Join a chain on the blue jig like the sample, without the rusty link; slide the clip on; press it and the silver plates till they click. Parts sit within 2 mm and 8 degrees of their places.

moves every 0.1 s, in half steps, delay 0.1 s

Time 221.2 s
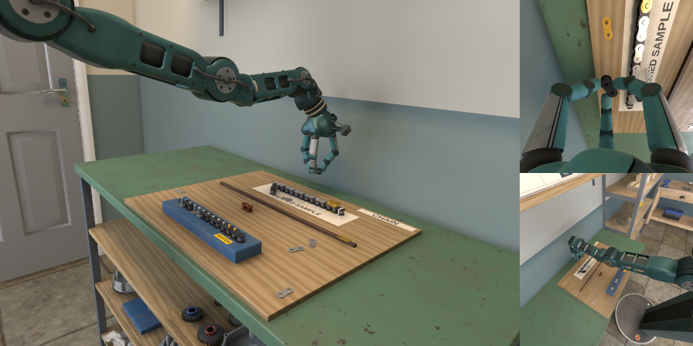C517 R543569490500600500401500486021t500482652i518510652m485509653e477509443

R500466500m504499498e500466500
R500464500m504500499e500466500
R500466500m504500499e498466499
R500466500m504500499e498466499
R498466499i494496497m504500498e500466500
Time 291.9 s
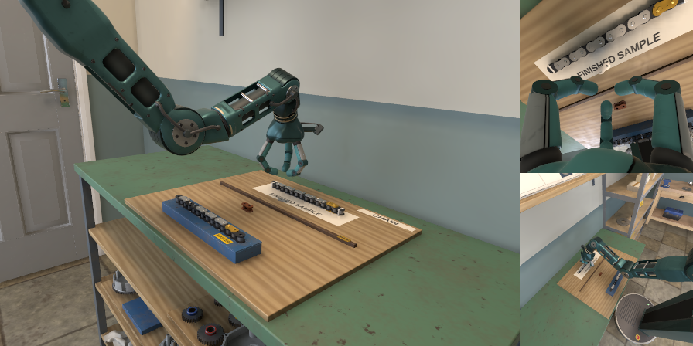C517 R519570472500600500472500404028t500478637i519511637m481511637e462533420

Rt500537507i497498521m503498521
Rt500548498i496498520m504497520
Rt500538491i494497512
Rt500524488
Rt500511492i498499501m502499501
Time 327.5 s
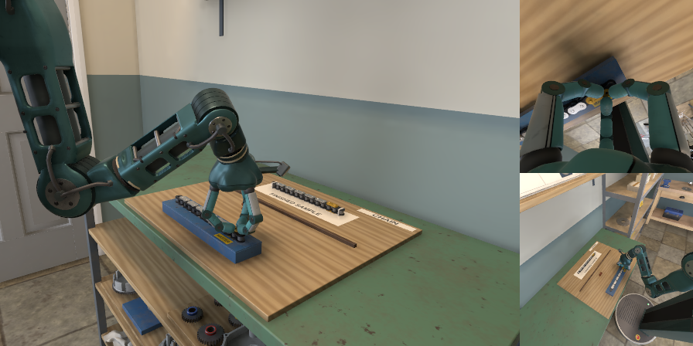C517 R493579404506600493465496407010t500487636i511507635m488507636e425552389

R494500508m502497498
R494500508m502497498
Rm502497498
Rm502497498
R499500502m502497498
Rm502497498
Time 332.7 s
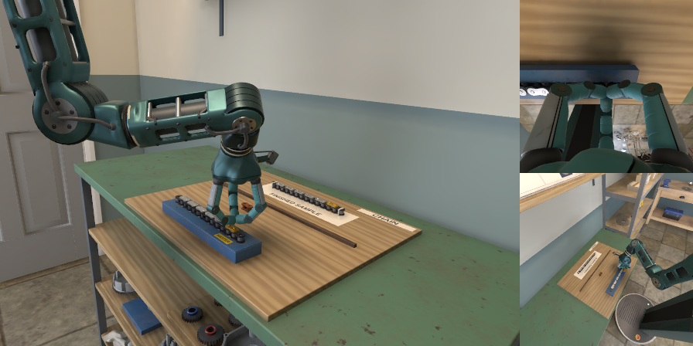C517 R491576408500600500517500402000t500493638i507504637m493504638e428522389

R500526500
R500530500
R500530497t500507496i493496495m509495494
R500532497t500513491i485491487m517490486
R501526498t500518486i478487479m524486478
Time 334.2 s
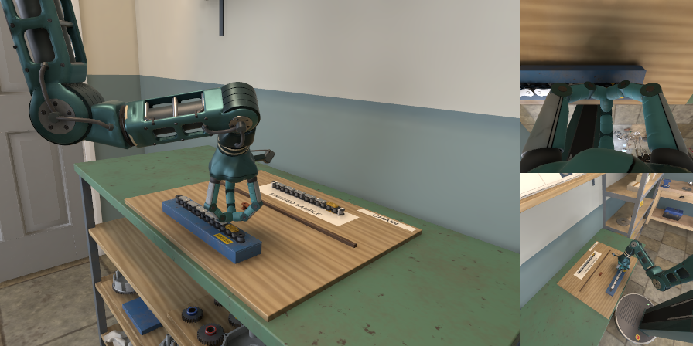C517 R487576414500600500517500402000t500495636i506504636m494503637e424522390

R486524512t500510491i487492487m515491486
R499530502t500506494i492495492m510494491
R503528500t500502497i497498496m504498496
R501526498t500508494i489494491m512493490
R501518498t500515490i482490484m519489483
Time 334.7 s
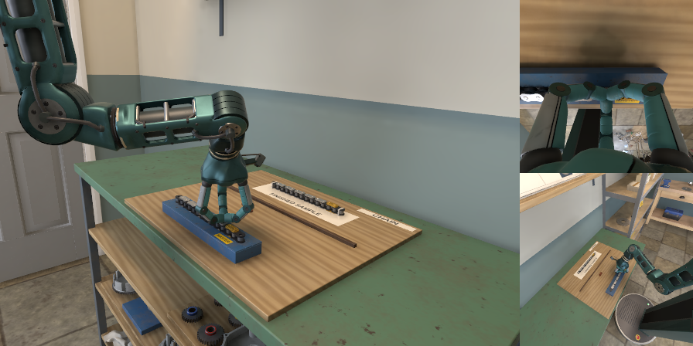C517 R485580416500600500517500402000t500494634i507504634m494504634e423522390

R501496498t500517487i479488480m522487479
R498476503
R478474529t500517486i479488479m523487478
R458488548t500518486
R466510537i478488478m523487477
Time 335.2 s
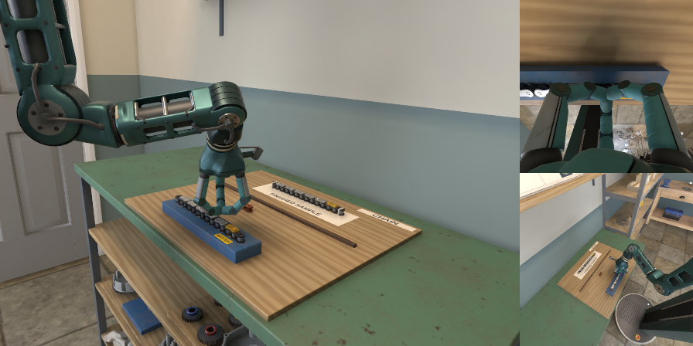C517 R482576420500600500517500402000t500494635i506504635m494503636e421522390

R487524513m524486477
R500530503t500518485
R503528500i478487477
R503526500
R503520500
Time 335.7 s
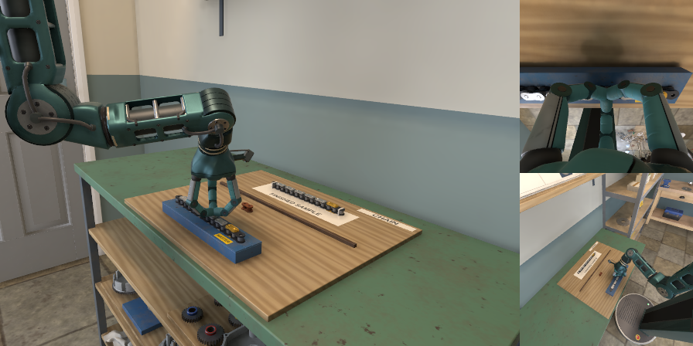C517 R479580423501600500517500402000t500494636i506504636m494503636e418522389

R503500500
R499478504
R480476530
R458490548m523486476
R466510534
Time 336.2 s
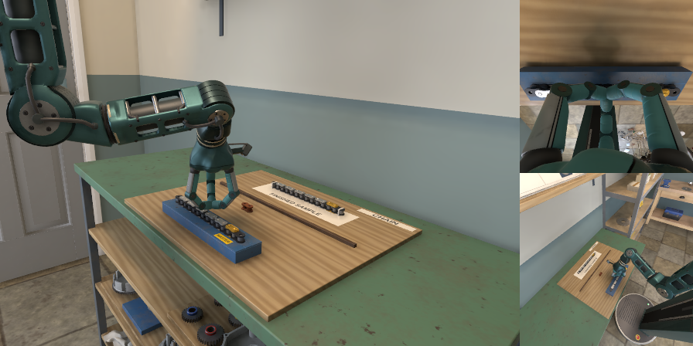C517 R475577429500600499517499402000t500494636i506504636m494503637e416523389

R486524512
R499530502
R503528500
R503526500
R503522500
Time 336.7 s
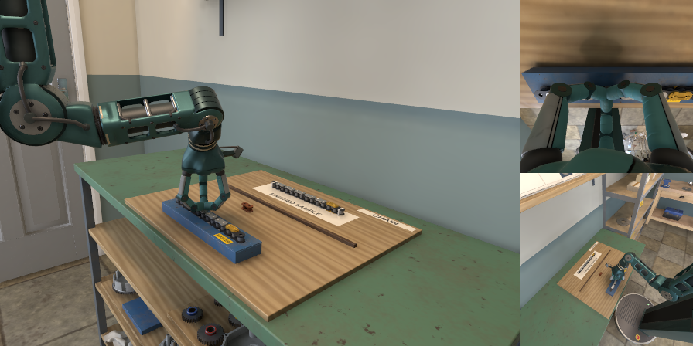C517 R473579430500600500517500402000t500494636i506504636m494503636e415522388

R503500500
R499478504
R481476528
R459490547
R466510534
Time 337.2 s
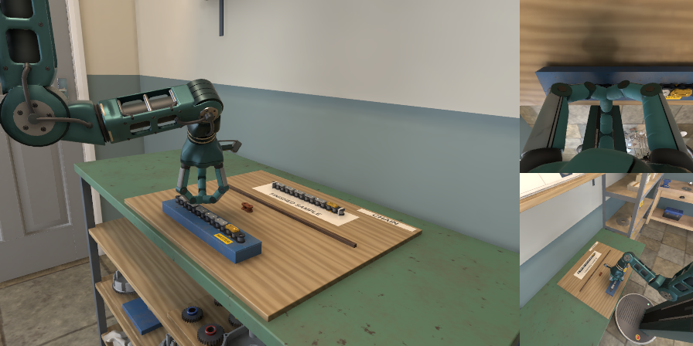C517 R469577436500600499517499402000t500494636i506504636m494503636e413523387

R486524512
R499530502
R504526501
R503526500
R503522500
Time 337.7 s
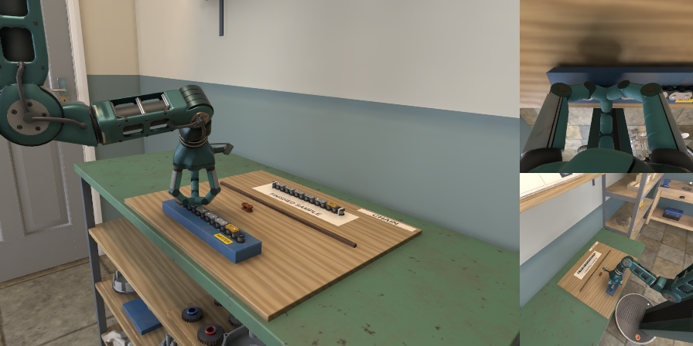C517 R467579438500600500517500402000t500494636i506504636m494503636e413522387

R503500500
R499478504
R480476530
R458490548
R466510534
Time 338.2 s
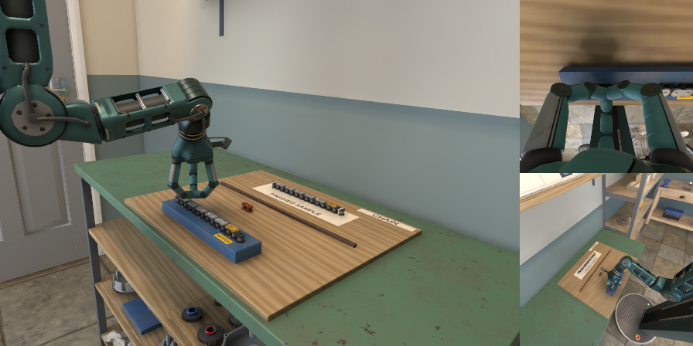C517 R464577442500600499517499402000t500494636i506503636m494503636e413523387

R489524511
R499530502
R503526500
R501526498
R501522498
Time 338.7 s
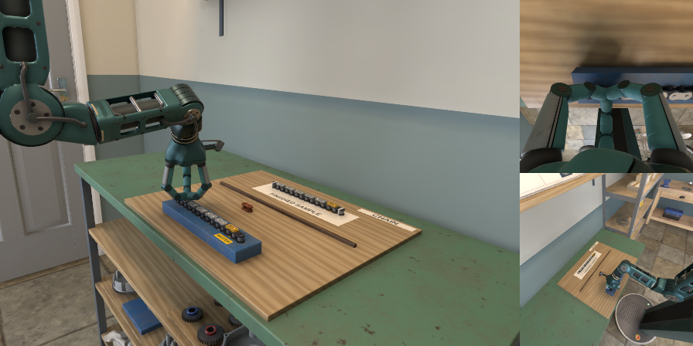C517 R461579445500600501517501402000t500494636i506504636m494503636e413522386

R503500500
R503478500
R502476501
hold
R498496496
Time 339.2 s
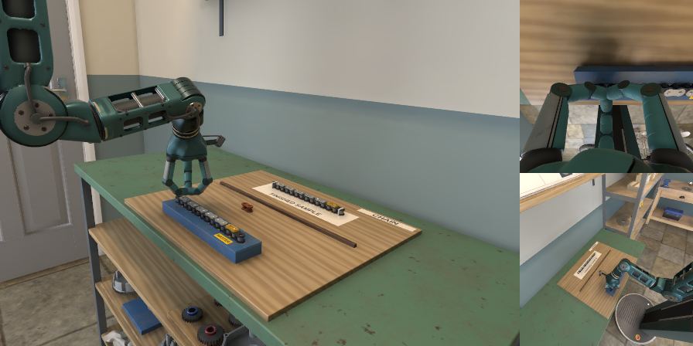C517 R461576445500600500517500402000t500495636i506503636m494503636e413523386

hold
hold
R502498501
R502490501t500517485i479488478m522487477
R503464500t500507491i488493486m513493485
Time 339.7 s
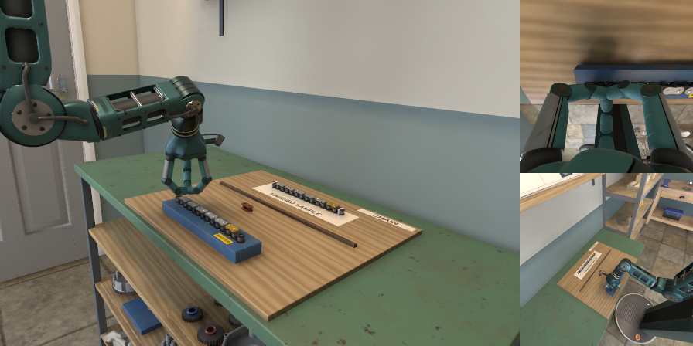C517 R461576445500600500517500402000t500495636i506503636m494503636e413522386

R510438497t500488498i507504497m493504497
R536434490t500476500i521512500m479512500
R565444484500502500500t500477503i522513502m477513502
R577470481t500482504i517510503
R572492482t500493501m492505501
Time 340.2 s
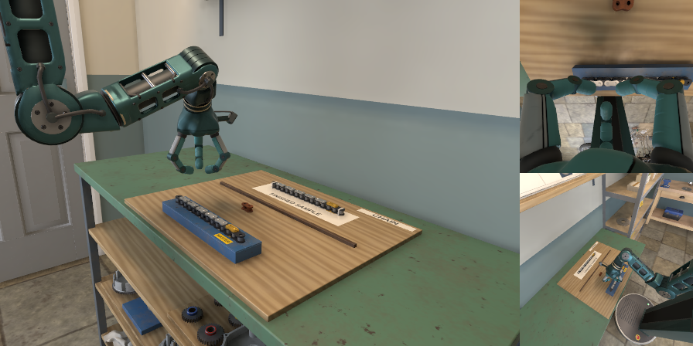C517 R471561442501600501516501401038t500472636i524514636m476514636e418523390

R549502485t500497501i502501501
R526504492500498500500t500500499m500500501
R510502497t500501499m501500500
R503502500
R500502500498500499500
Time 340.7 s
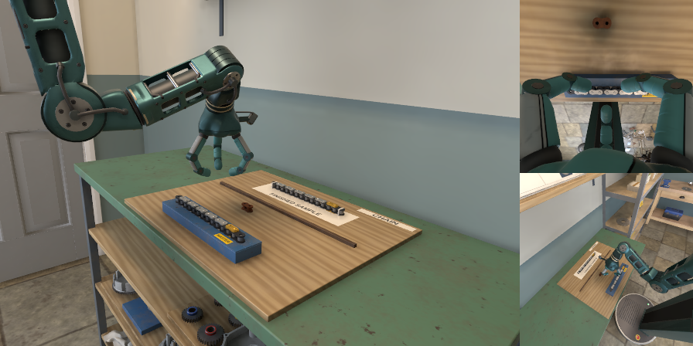C517 R480561440500600501517501402047t500468637i528516637m472516637e426522394

Rt500501500i499499500m501499500
R500500500
Rt500497503i503502504m497502504
Rt500493508i508505511m492505511
Rt500485516i512507515m488507515
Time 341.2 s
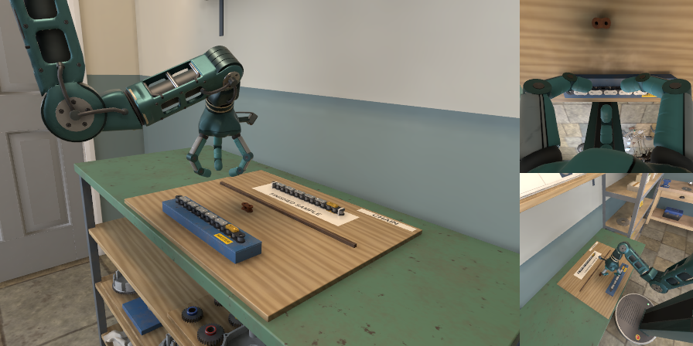C517 R480562440500600500517500402049t500467638i529517639m471516639e426522394

Rt500482512i512507510m488507510
Rt500481507i515509506m485509506
Rt500483502i516509502m484509502
Rt500483500i517510501m483510501
Rt500486500i513508500m486508500
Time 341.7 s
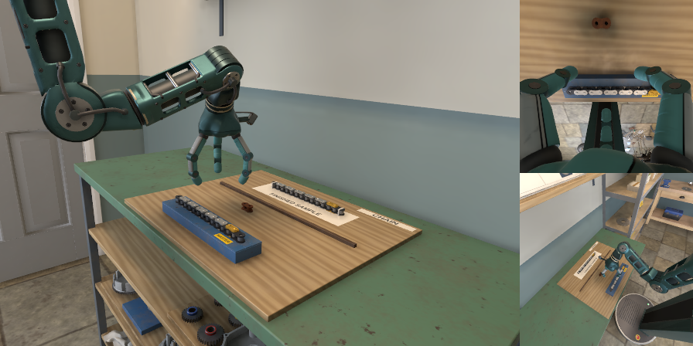C517 R480562440500600500517500402101t500441653i551529653m450529653e426522394

hold
Rt500496500m496502500
hold
hold
hold
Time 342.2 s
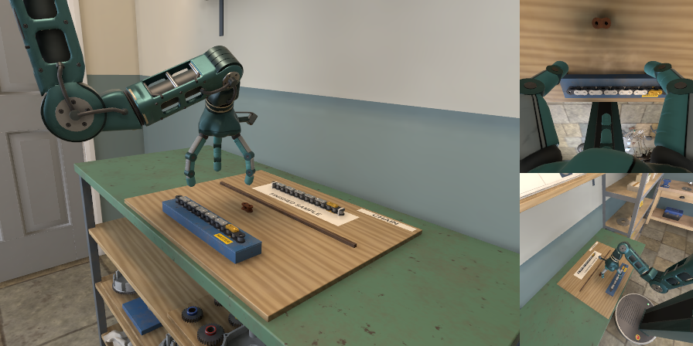C517 R480562440500600500517500401124t500430653i561535653m439535653e426522394

hold
hold
hold
hold
hold
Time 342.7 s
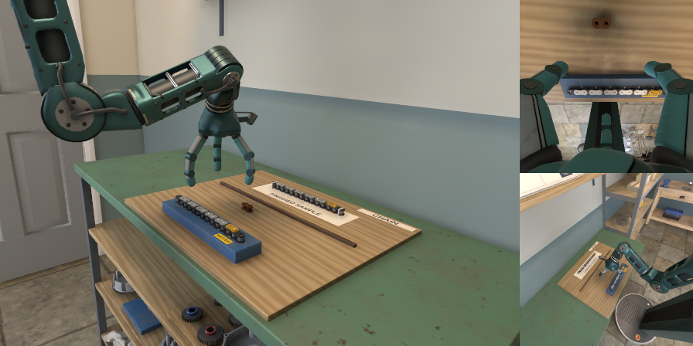C517 R480562440500600500517500402124t500430653i561535653m439535653e426522394

hold
hold
hold
hold
hold
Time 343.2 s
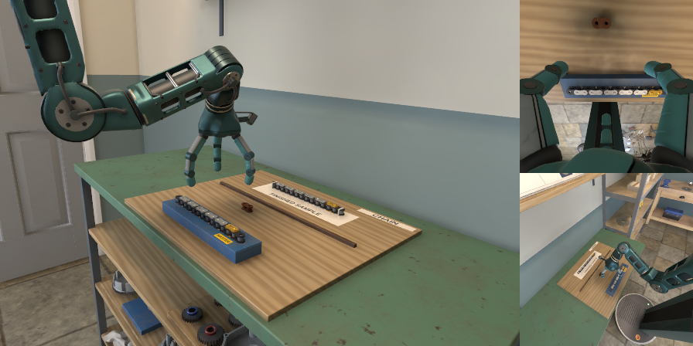C517 R480562440500600500517500401124t500430653i561535653m439535653e426522394

done
